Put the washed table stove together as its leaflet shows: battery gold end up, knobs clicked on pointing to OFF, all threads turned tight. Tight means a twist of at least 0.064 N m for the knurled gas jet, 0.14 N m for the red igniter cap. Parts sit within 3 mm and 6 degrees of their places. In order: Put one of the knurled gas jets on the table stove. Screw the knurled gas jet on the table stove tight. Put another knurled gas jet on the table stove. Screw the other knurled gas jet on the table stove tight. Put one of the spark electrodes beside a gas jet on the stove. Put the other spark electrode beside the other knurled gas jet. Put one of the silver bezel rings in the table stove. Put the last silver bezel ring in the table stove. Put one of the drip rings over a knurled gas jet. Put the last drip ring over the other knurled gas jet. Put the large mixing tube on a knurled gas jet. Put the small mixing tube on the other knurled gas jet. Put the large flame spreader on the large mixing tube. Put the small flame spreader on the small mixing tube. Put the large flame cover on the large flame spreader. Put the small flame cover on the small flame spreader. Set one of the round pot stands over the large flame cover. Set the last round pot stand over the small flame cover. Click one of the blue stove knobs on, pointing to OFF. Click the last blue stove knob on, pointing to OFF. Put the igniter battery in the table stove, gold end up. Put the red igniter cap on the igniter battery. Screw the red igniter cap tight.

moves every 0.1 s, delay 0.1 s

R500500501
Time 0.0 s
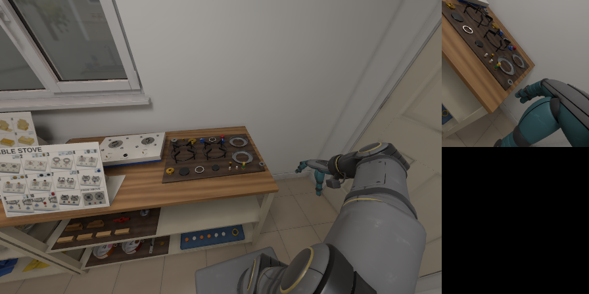C538 R577597334500600500474500597081t513490603i518589604m503590605e530548256 E485538

R500498501
R500493501e500493500
R500485501e500485500
R500476501e500477500
R500470501e500474500
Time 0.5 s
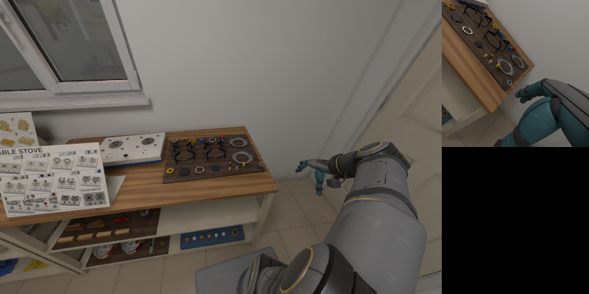C538 R577597334500600500474500597081t513490603i518589604m503590605e530548256 E485538

R500468501e500473500
R500469501e500473500
R500472501e500473500
R500474501e500473500
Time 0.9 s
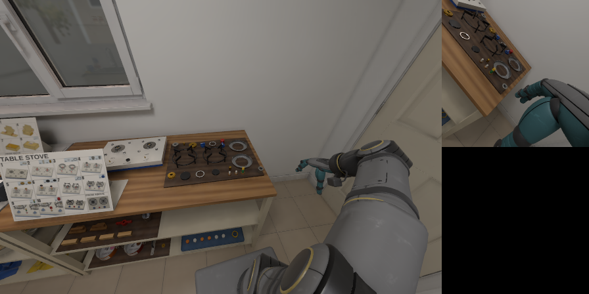C538 R577596334500600500474500597081t513490603i518589604m503590605e530548256 E485538

R500473501e500473500
R500474501e500473500
R500473501e500473500
R500474501e500473500
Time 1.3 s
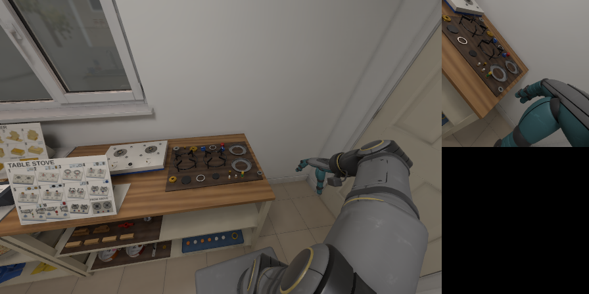C538 R577596334500600500474500597081t513490603i518589604m503590605e530548256 E485538

R500474501e500473500
R500478501e500473500
R500485501e500478500
hold
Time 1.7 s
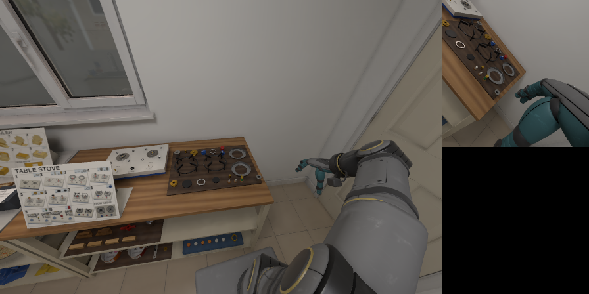C538 R577596334500600500474500597081t513490603i518589604m503590605e530548256 E485538

hold
R500499501
hold
hold
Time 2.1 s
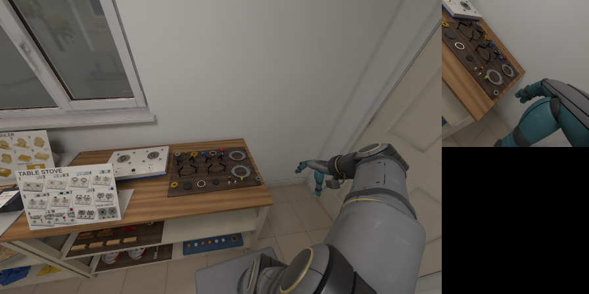C538 R577598334500600500474500597081t513490603i518589604m503590605e530548256 E485538

hold
E504504
E517520
E533539
E540548
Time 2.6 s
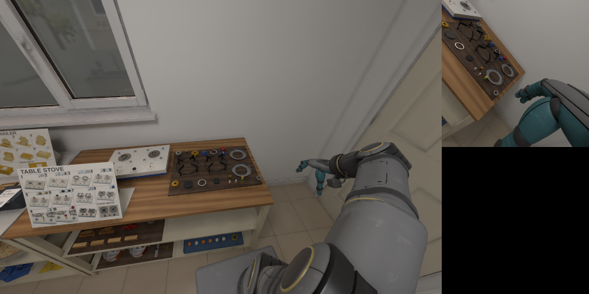C539 R578597333500600500476500597081t513490603i518589604m503590605e531548256 E486539

E532538
hold
hold
hold
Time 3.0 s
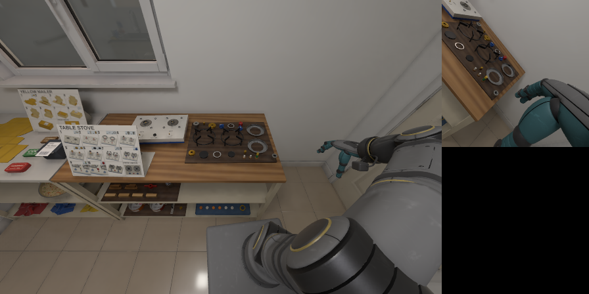C548 R591594325500600500489500599081t513490603i518589604m503590605e534545254 E493548

hold
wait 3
Ri499500500m500494500
Ri497500500m500472495
Ri496500500m501453477
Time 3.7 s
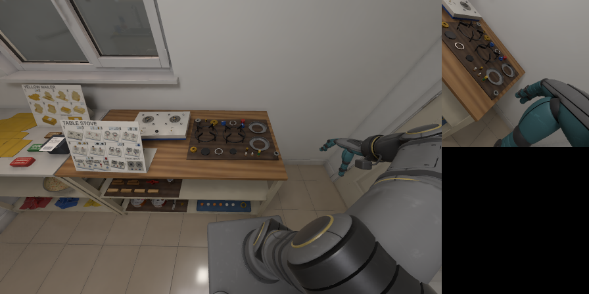C549 R593594324500600500490500600081t513490603i517589604m503586605e534545254 E494549

Ri496500500m502456463
Rm502475466
hold
Rm500498493
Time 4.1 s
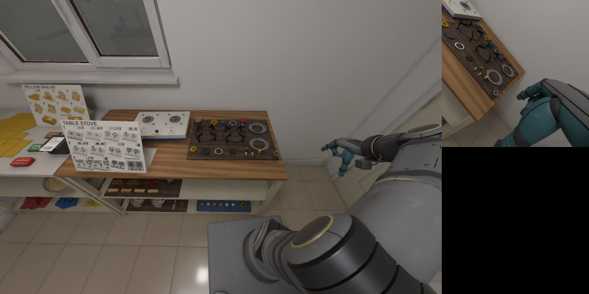C549 R593594324500600500490500600061t513490603i513588604m505538569e534545254 E494549

Rm500499495
R500501502t500502501i500497501
R498508509500498500500t500508501i500492501
R495517517500495500500t500512501i500488501
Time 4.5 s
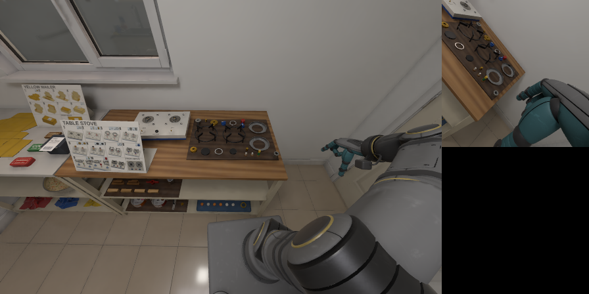C549 R592594324500600500490500600059t513490603i513586605m505537563e534545254 E494549

R492529530500490500500t500512501i500489500
R489538539500487500500
R487545546500485500500t500506499i500494499
R485547548500484500500t500503498i500490499
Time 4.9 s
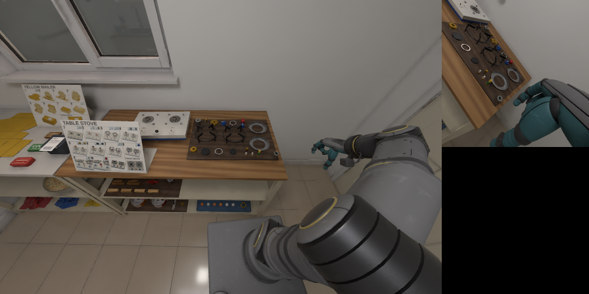C549 R590602332500600500481500598039t513503606i513573606m505536563e538544259 E494549

R484547549500483500500t500507499i500489500
R483546549500482500500t500510500i500495500
R482545549501481500500t500511500i500496500
R482544550501481500500t500503500i500495499
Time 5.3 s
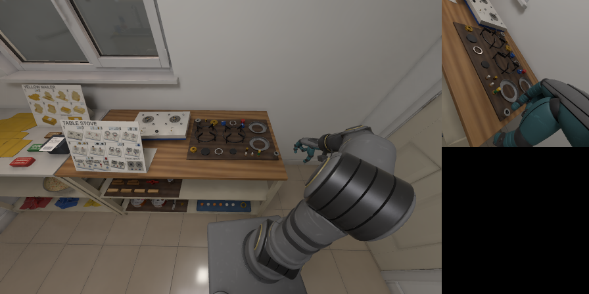C549 R584620350500600499460501591026t513512605i513563605m505536563e545544274 E494549

R481543550501480500500t501513498i502482496m500500498
R480542550501479500500t500502500i500499500m501500500
R478541550501482500500t500509498i500495499m500500499
R476539551501487500500t499498501i498508502m500500501
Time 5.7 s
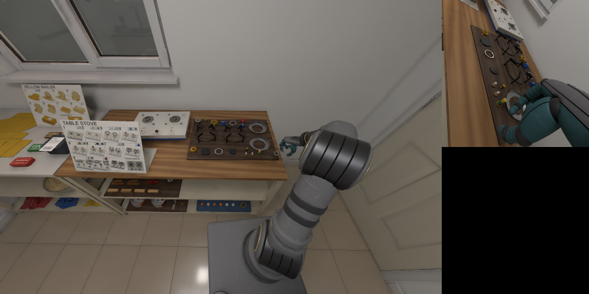C549 R578634366500600499439500579013t513520604i514554604m505536562e552550292 E494549

R473536552501490500500i499505501
R470532553501491500500
R465525552501490499500t500498500
R460518552501489499500
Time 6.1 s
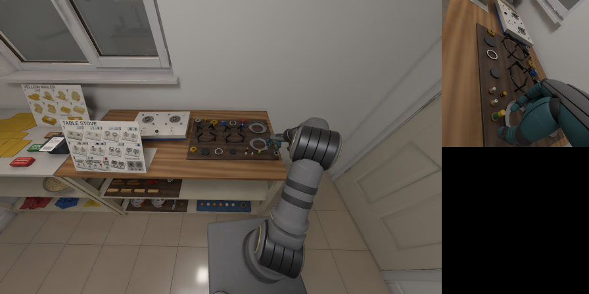C549 R568647383499600499429500571017t513519605i513560605m505536562e555560307 E494549

R455510550501487500500
R453506548501486500500
R456512543501485500500
R463520536501485500500
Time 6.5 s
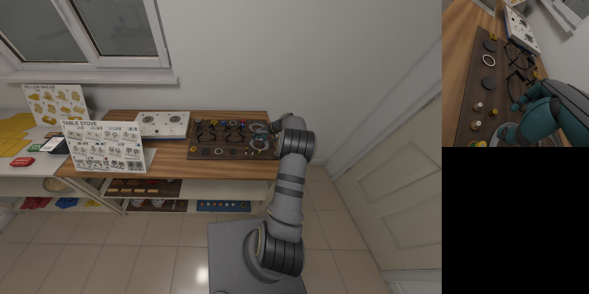C549 R554651400500600499419501559018t513518604i513560605m505536562e552571319 E494549

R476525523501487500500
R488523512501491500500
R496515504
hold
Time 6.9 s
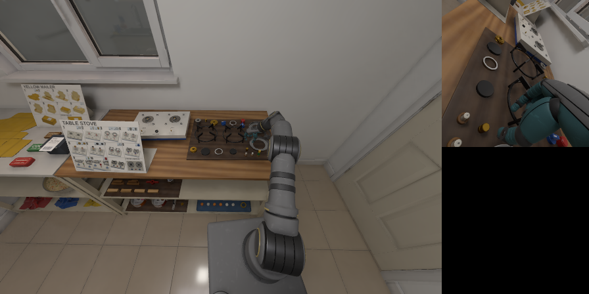C549 R545659407500600499412501547018t513518604i513560605m505536562e551585327 E494549

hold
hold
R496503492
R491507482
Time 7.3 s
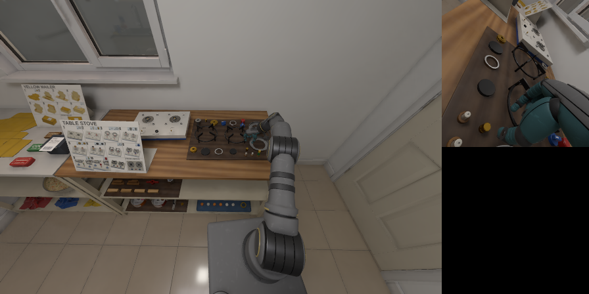C549 R545660408500600500412500547018t513518604i513560605m505536562e551586327 E494549

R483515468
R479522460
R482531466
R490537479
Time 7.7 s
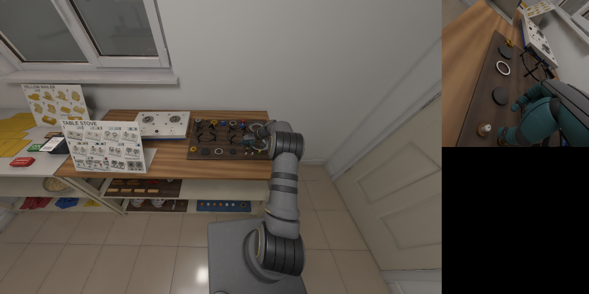C549 R540665397500600500412500547018t513518604i513560605m505536562e550578324 E494549

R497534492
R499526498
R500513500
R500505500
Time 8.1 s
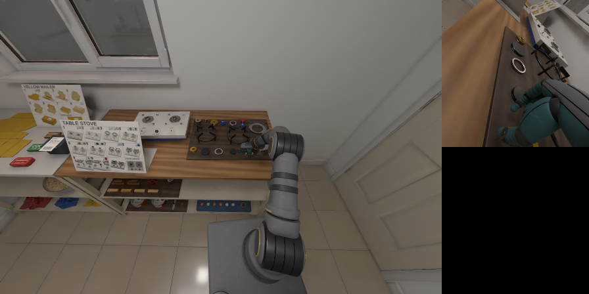C549 R538676394500600500412500547018t513518604i513560605m505536562e551580324 E494549

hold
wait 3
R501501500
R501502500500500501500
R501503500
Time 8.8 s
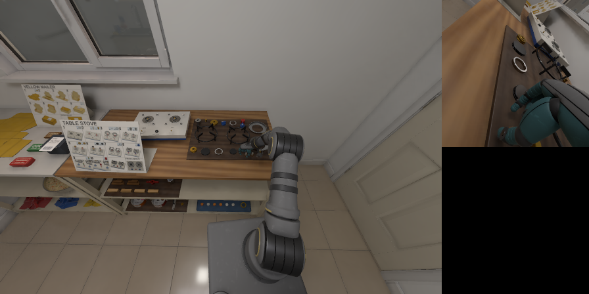C549 R538677394500600500412500547018t513518604i513560605m505536562e551581325 E494549

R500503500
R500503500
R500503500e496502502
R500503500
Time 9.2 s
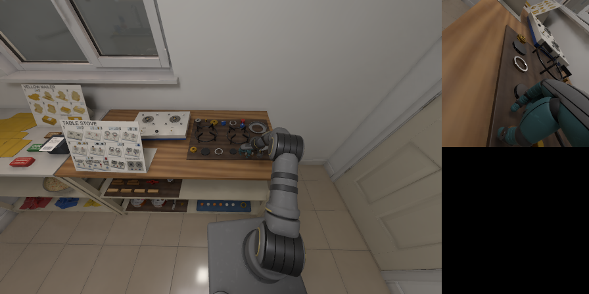C549 R538678394499600500412500547018t513518604i513560605m505536562e551582325 E494549

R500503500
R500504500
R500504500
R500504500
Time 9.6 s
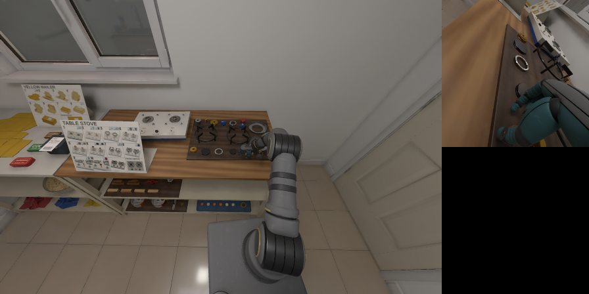C549 R538679394499600500412500547018t513518604i513560605m505536562e550582326 E494549

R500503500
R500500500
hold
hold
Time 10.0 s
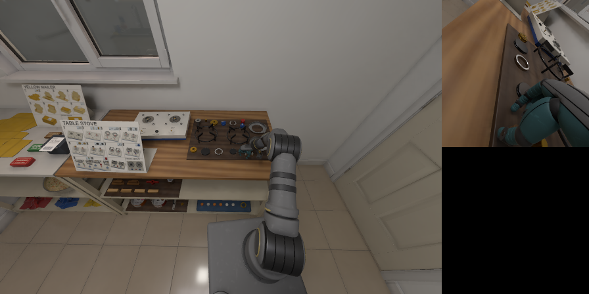C549 R538680394499600500412500547018t513518604i513560605m505536562e550583326 E494549

hold
Rt500501500
Ri500501500
R500499500
R500490500
R501479501
R507473514
R516476531
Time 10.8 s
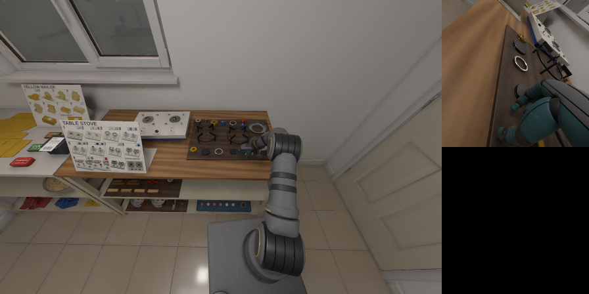C549 R538677394499600500412500547018t513518604i513561605m505536562e550581325 E494549

R520491539500500499500i500499500
R519505536
R512515523
R506516512
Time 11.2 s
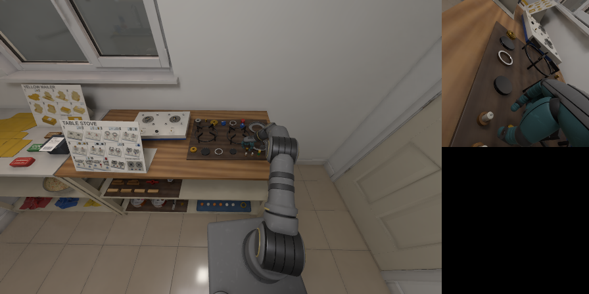C549 R543672404500600500411500546018t513518604i513561605m505536562e551589328 E494549

R502512504
hold
R500502500
hold
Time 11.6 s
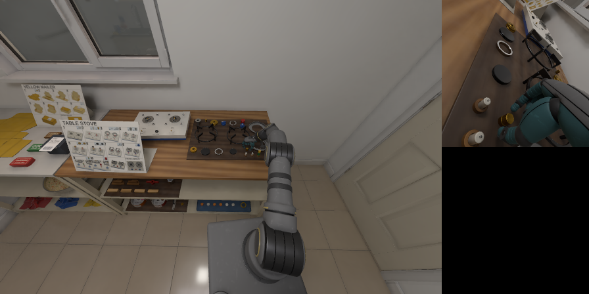C549 R545677408500600500412500547017t513518604i513560605m505536562e552596330 E494549

hold
Rt500501500i500499500
Rt500505500i500495500
hold
Rt500504500i500495500
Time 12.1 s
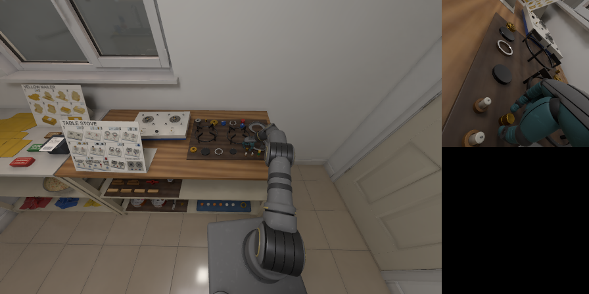C549 R545677408500600500412500547014t513521604i513558605m505536562e552596330 E494549

Rt500504500i500495500
Rt500504500i500495500
Ri500495500
Rt500504500i501495500
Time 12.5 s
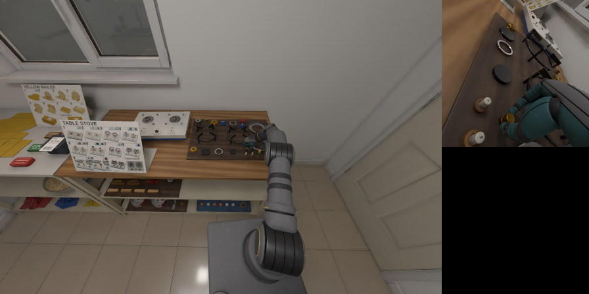C549 R545677408500600500412500547007t513525604i513553605m505536562e552596330 E494549

Rt500504500i500499500
Rt500503499i500496499
Rt500506498i501492497m500500498
Rt501509497i502489496m500500497
hold
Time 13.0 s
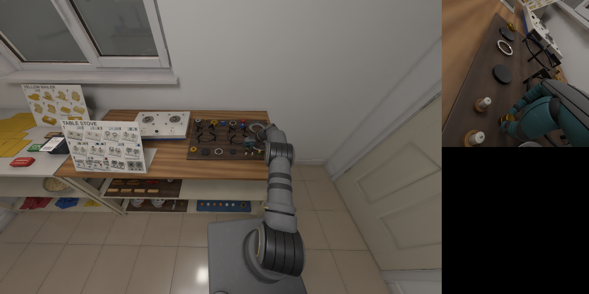C549 R545677408500600500412500547004t513527604i513551606m505536562e552596330 E494549

Rt501511497m500500497
Rm500500497
Ri501490497
Rm500500497
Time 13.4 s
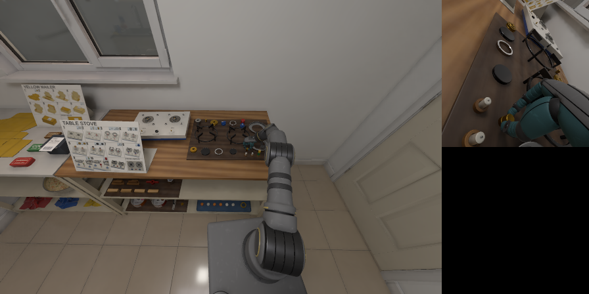C549 R545677408500600500412500547004t513527604i514550605m505537559e552596330 E494549

hold
Rm500500497
hold
hold
R500488500m500501498
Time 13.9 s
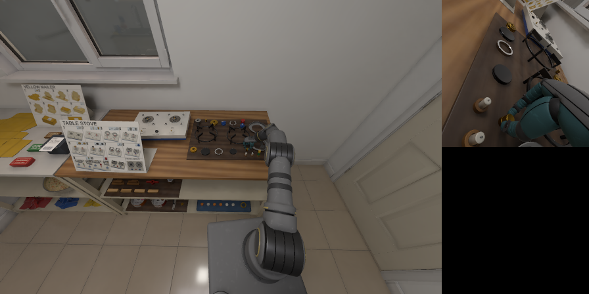C549 R545677408500600500412500547003t513527604i513550605m505537555e552596330 E494549

R500474500
R500454501
R501443502
R503445507500503500500
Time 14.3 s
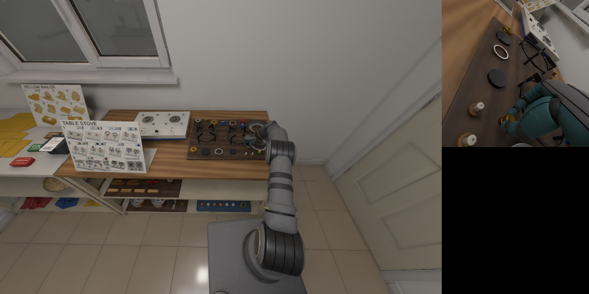C549 R545672408500600500412500547004t513527604i513550605m505538553e552591329 E494549

R506456512500508500500
R507472514500515500500
R506483513499520501500
R505490511500523501500
